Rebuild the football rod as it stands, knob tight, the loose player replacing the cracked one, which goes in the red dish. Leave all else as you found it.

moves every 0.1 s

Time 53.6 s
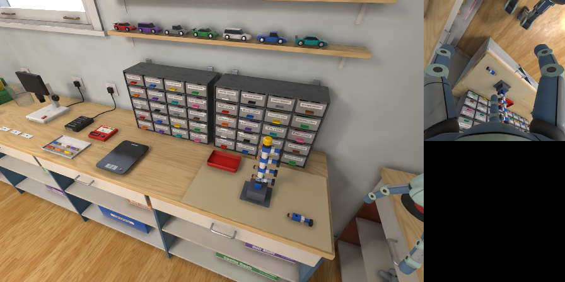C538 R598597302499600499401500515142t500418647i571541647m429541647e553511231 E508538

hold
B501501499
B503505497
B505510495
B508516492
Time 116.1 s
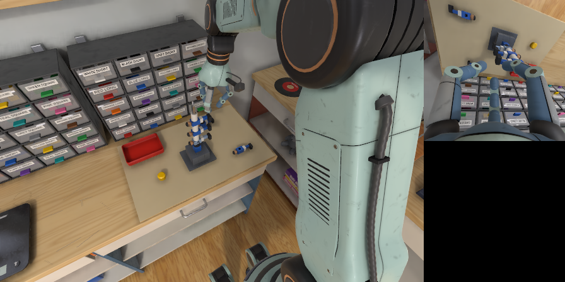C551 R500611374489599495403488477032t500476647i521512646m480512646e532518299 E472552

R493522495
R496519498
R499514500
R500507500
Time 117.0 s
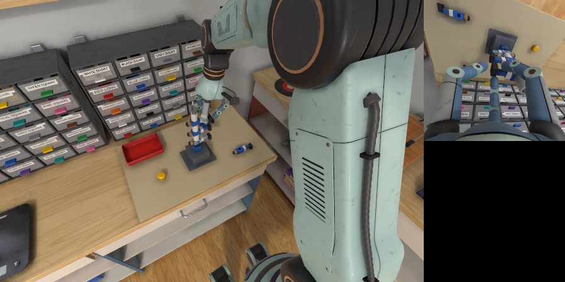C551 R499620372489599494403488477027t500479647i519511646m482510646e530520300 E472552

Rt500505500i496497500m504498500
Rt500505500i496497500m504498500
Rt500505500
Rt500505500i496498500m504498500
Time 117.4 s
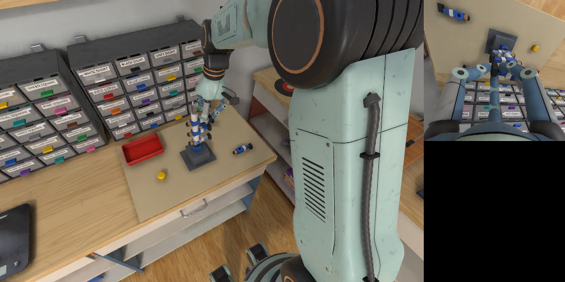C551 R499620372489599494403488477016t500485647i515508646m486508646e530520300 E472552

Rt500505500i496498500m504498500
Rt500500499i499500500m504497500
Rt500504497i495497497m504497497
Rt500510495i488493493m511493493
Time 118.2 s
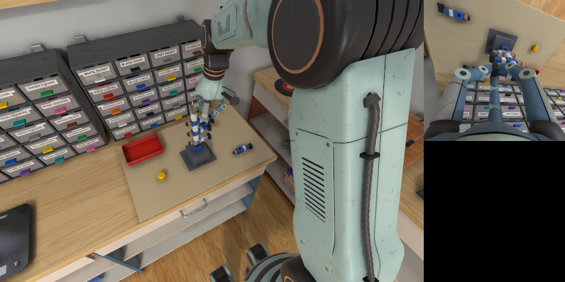C551 R499620372489599494403488477010t500488646i512508646m489507645e530520300 E472552

R500497500
R501494499500501499500
R501490499500502498500
R501487499500502498500
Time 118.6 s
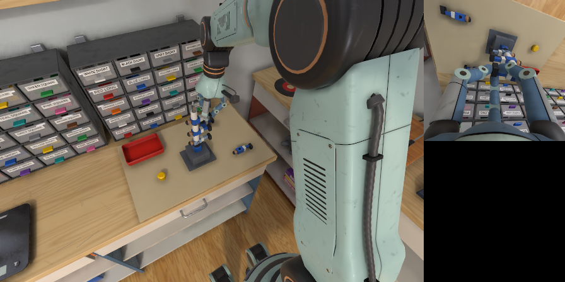C551 R499617372491599495403490479010t500488646i512508646m489507645e530519299 E472552

R501486500
R500488500
R500493500
hold
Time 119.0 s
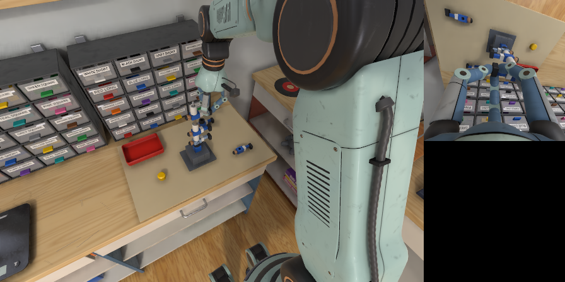C551 R499612372492600495402491480010t500488646i512508646m489507645e531518298 E472552

hold
hold
R500495500
R500488500
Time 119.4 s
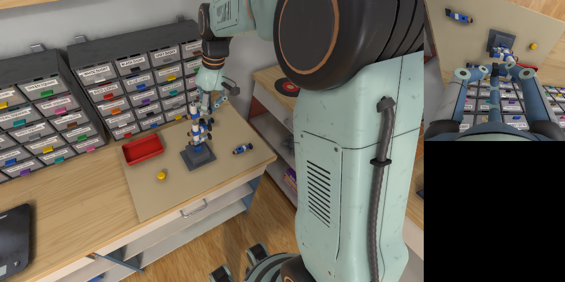C551 R499611372492600495402491480010t500488646i512508646m489507645e531518298 E472552

R500478499500500499500
R500470500
R500469500
R500471500
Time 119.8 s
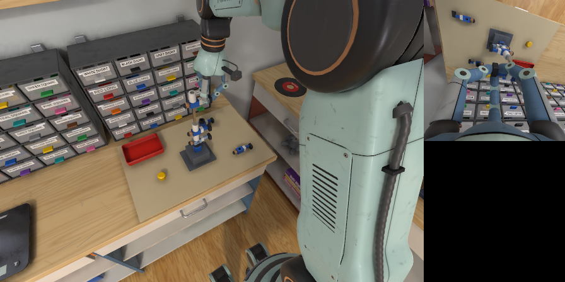C551 R499598372493600495402492480010t500488646i512508646m489507645e532516295 E472552

R500472500
R501473500i483488489
R502475503
R504478507
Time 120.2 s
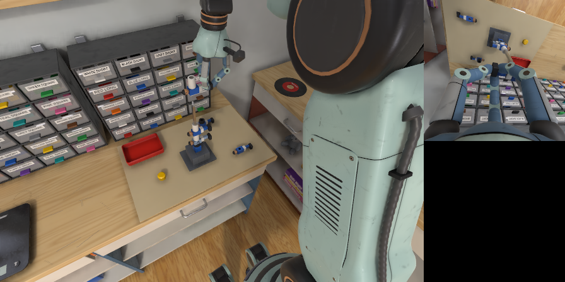C551 R500586373493600495402492480010t500488646i513507646m489507645e533515293 E472552

R508485515
R513495522
R515508526
R515520526
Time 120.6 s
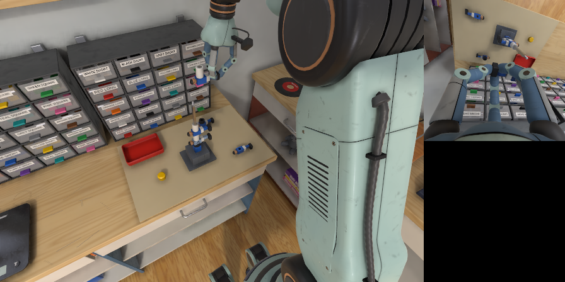C551 R505587382493600494402492480010t500488646i513507646m489507645e533519300 E472552

R514533524
R512542522501500499500
R511546519
R510548517
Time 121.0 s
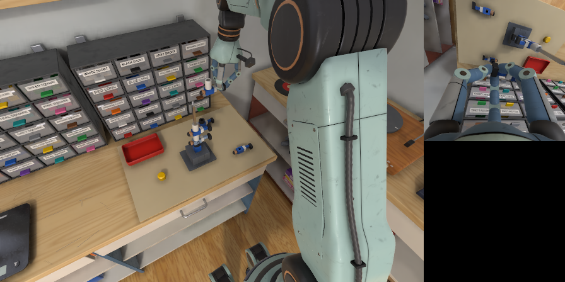C551 R511605391493600495402492480010t500488646i513507646m489507645e533525309 E472552

R509547516
R509547517
R510547517
R510546516
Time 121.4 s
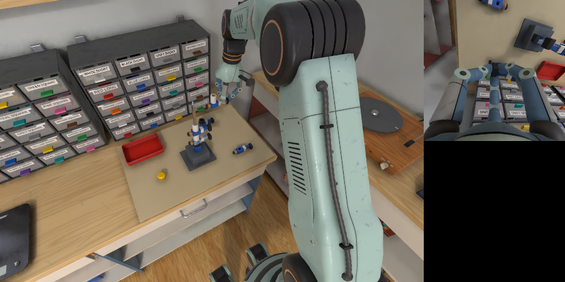C551 R515626399493600495402492480010t500488646i513507646m489507645e533533319 E472552

R510547516
R509547516i483487488m516492490
R508547515
R507544513501500499500
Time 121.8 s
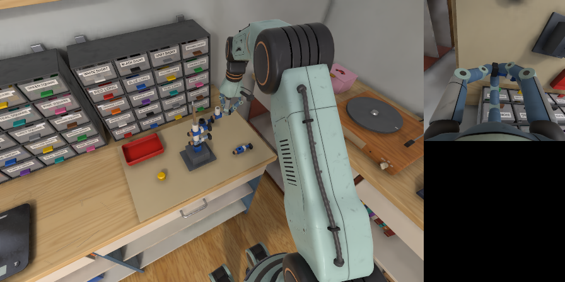C551 R519647405494600495402493480010t500488646i513507646m490507645e533545329 E472552

R505541508
R502537504
R501532502
R500526500
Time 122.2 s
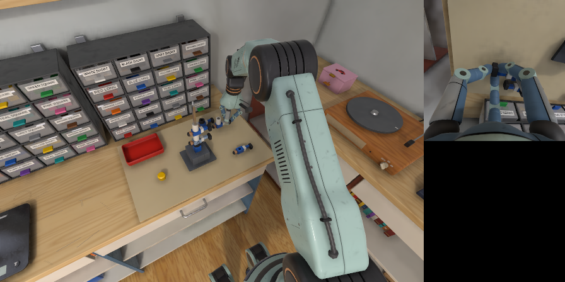C551 R520663407494600495402493480010t500488646i513507646m490507645e533554335 E472552

R500519500
R500511500
R500505500
hold
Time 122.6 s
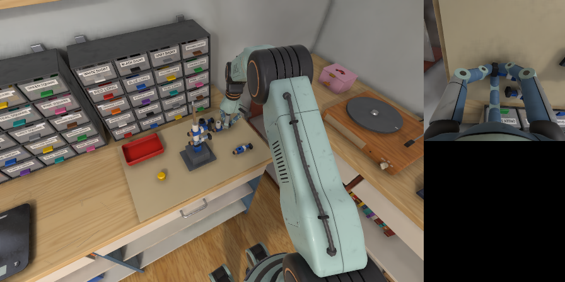C551 R520667407494600495402493480010t500488646i513507646m490507645e533557337 E472552

hold
Rt501510495i486491492m512494494
Rt500504498i495497497m504498498
Rt500499500i501500500m499501500
Rt500497500i503501500m497501500
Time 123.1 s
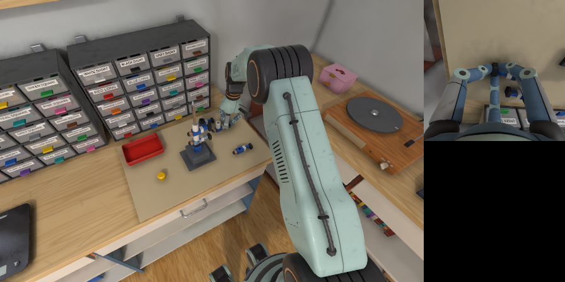C551 R520667407494600495402493480013t500487646i514508646m488508646e533557337 E472552

Rt500495500i504502500m496502500
Rt500489500i508505500m491505500
Ri508505500m493504501
Ri504502500
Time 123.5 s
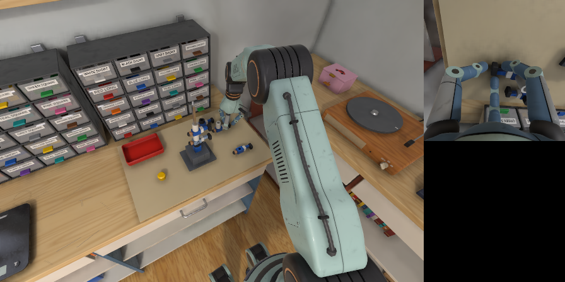C551 R520667407494600495402493480031t500477646i522512646m481512646e533557337 E472552

Rt500498500
Ri499499500m499500500
Rm499500500
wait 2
R500495500
R500488500
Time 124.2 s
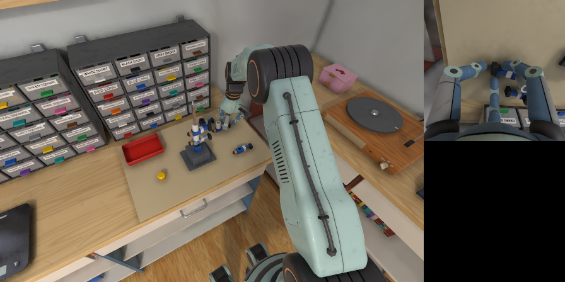C551 R520666407494600495402493480032t500476646i521512646m480512646e533557336 E472552

R500478499
R499469498
R496462491
R492460483500500501500
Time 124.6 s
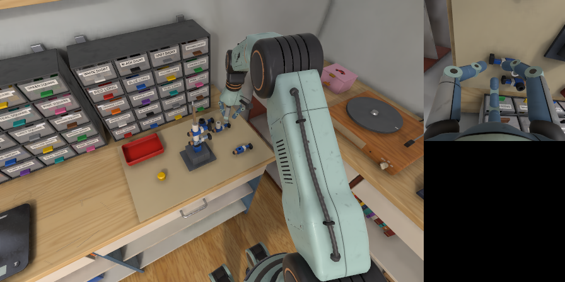C551 R519654405494600496402493480032t500476646i521512646m480512646e533549332 E472552

R488458477
R487458474499500501500
R486457473
R486458472499499501500
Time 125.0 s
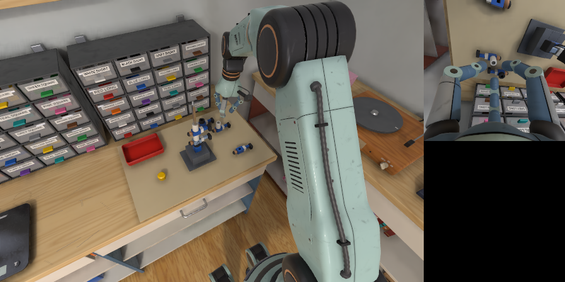C551 R514635394493600496402492480032t500476646i521512646m480512646e532534319 E472552

R485462470499499502500
R484467468499500502500
R483479468
R483492471499500501500
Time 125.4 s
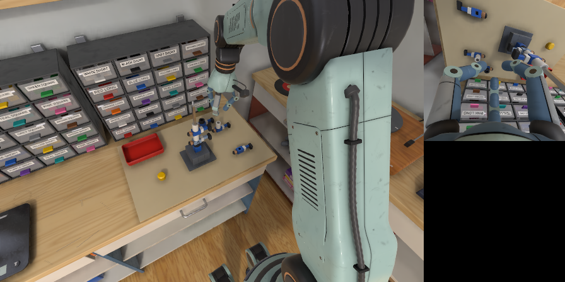C551 R506621381491599496403490479032t500476646i521512646m480512646e532523306 E472552

R483506476
R484516481499500501500
R487521488
R492522495
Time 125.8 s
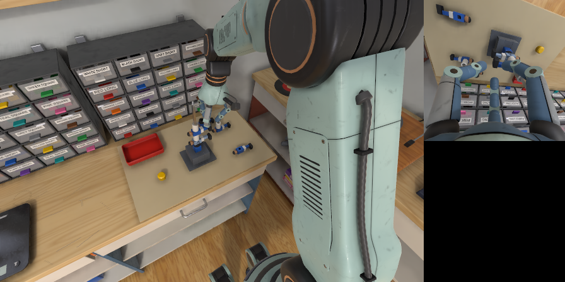C551 R500626372490599495403489479032t500476646i521512646m480512646e530521303 E472552

R496519498
R499513500
R501506500
R501502500
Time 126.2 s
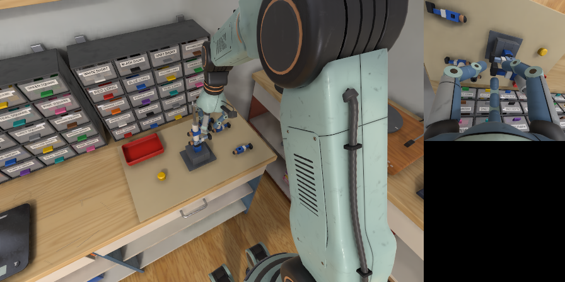C551 R499632372490599494403489479032t500476646i521512646m480512646e529523305 E472552

hold
hold
Rt500504500i496498500m504498500
hold
Rt500504500m504498500
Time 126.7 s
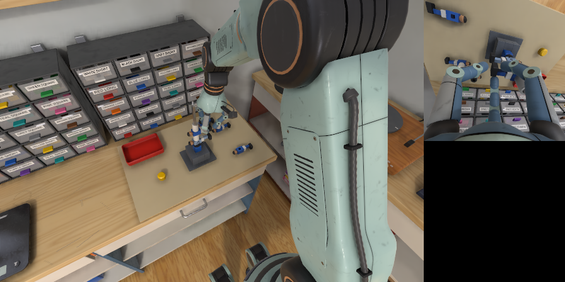C551 R499632372490599495403489479025t500479646i518510646m482510646e529523305 E472552

Rt500504500i496498500m504497500
Rt500504500i496498500m504497500
Rt500504500m504497500
Rt500504500i496498500m504498500
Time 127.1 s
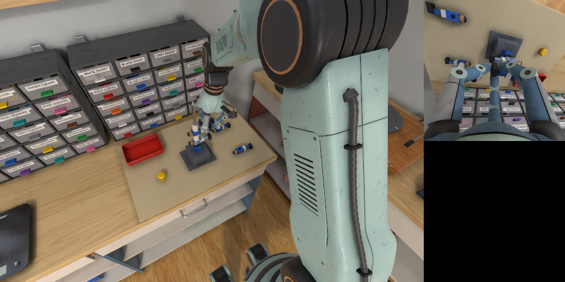C551 R499632372490599495403489479016t500484646i515508646m486508647e529523305 E472552

Rt500504500i496498500m504498500
Rt500504500i496498500m505498500
Rt500501500i499500499m502499499
Rt500505497i492496495m508495495
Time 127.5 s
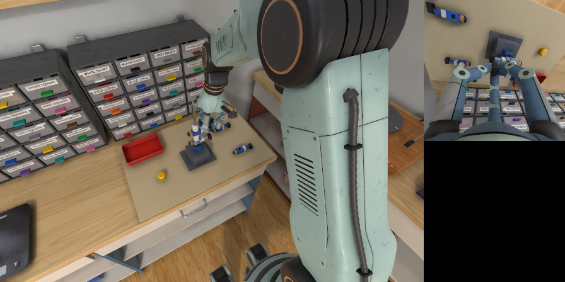C551 R499632372489599495403489479013t500486647i514508647m488507647e529523305 E472552

Rt500511494i485491491m515491490
Rt500514492i480489488m519489487
hold
Ri482490489m518491489
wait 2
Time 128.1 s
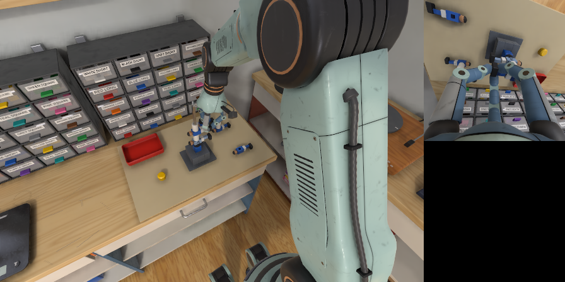C551 R499632372490599495403489479010t500487645i512507646m489506646e529523305 E472552

R500497500
R500493500500500499500
R500489500
R499486500
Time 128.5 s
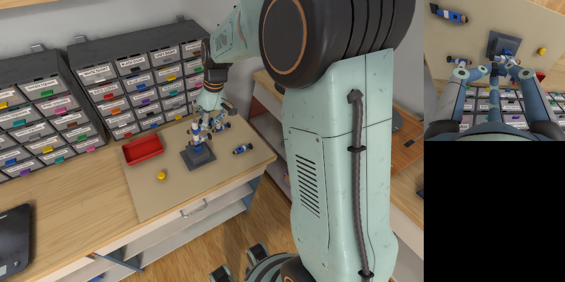C551 R499629372490599495403490479010t500487645i512507646m489506646e529522304 E472552

R500486500
R500490500
R500495500
hold
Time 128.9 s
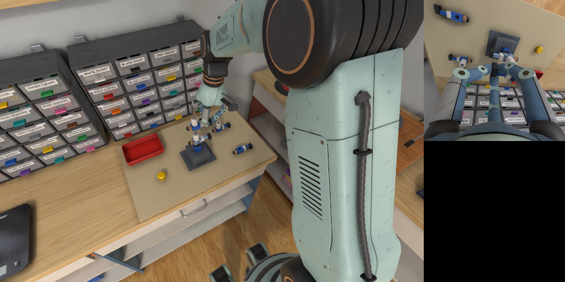C551 R499625372490599495403490479010t500487645i512507646m489506646e529521302 E472552

hold
R500495500
R500488500
R500477500
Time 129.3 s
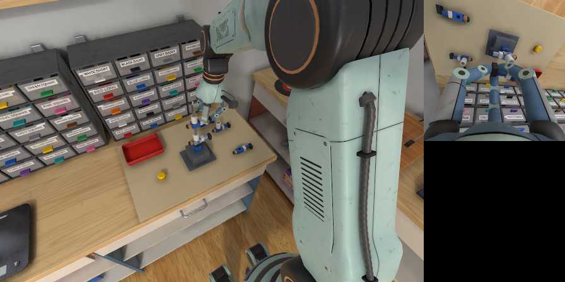C551 R499621372490599495403490479010t500487645i512507646m489506646e530520301 E472552

R500468500
R500462500499500500500
R500460500
R501463500
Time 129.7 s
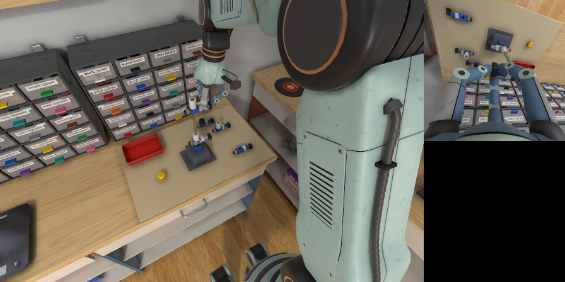C551 R499604372490599494403489479010t500487645i512507646m489506646e532517296 E472552

R501467500
R500471500m518492489
R500472500
R501473500
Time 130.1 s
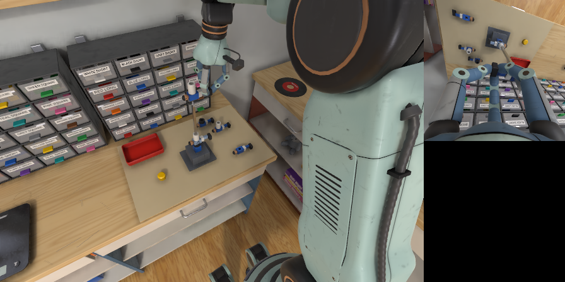C551 R499591372490599494403489479010t500488645i512507646m489506646e533516294 E472552

R503475502
R509482507
R516491511
R519503513500500499500
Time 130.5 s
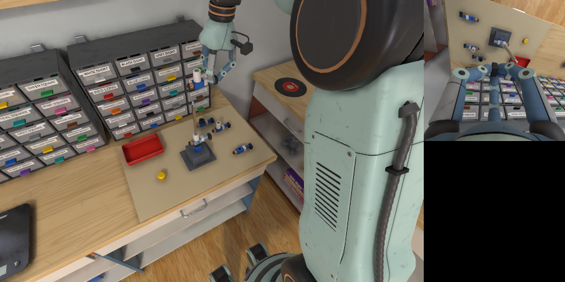C551 R504585375490599494403489479010t500488645i512507646m489506646e534516295 E472552

R519515514
R519529514
R518541512
R515547511
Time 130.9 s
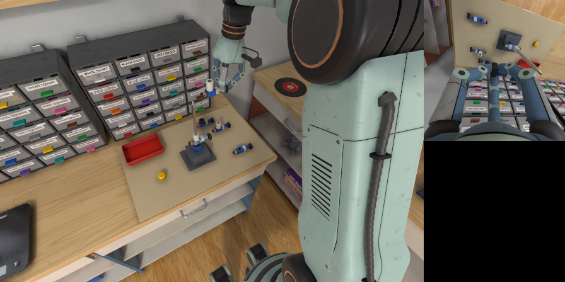C551 R512599381491599494403490479010t500488645i512507646m489506646e535518300 E472552

R513547510
R513548509
R512548509
R512549509501500499500
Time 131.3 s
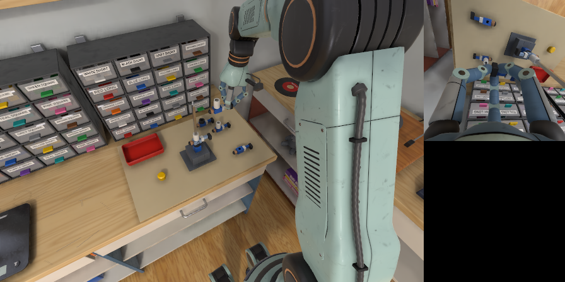C551 R518621385491599494403490479010t500488645i512507646m489506646e535523308 E472552

R513549509
R513548509
R512548509
R511547508
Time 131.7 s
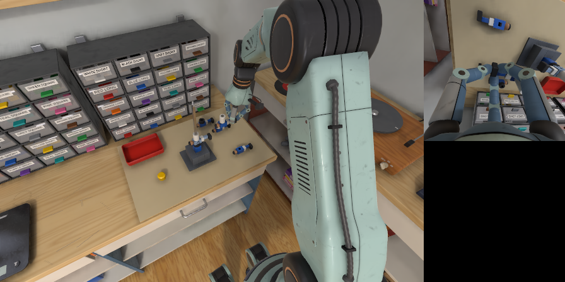C551 R523642389492599494403491479010t500488645i512507646m489506646e536531318 E472552

R510545507
R507542504
R503538502
R501531501
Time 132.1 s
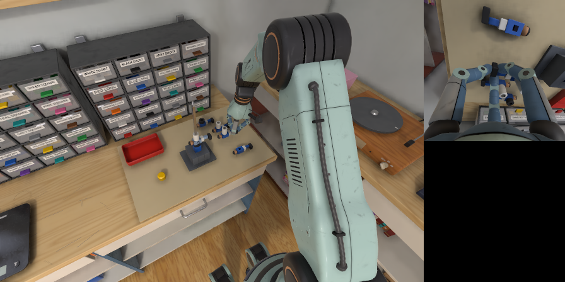C551 R526660390492599494403491479010t500488645i512507646m489506646e536540326 E472552

R500525500
R500518500i482489489m519493489
R500512500
R500505500
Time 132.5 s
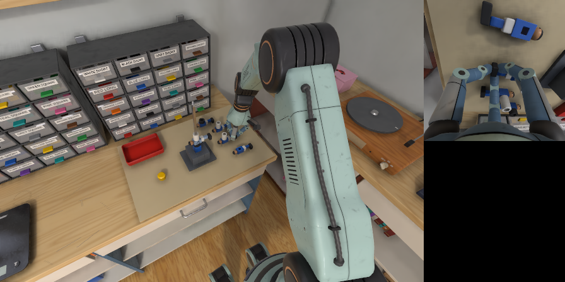C551 R526667390492600494403491479010t500488645i513507646m490506646e536545330 E472552

hold
hold
Rt500509495i486492491m514494492
Rt500503499i495497498m505498498
Rt500499500i501500500m499501500
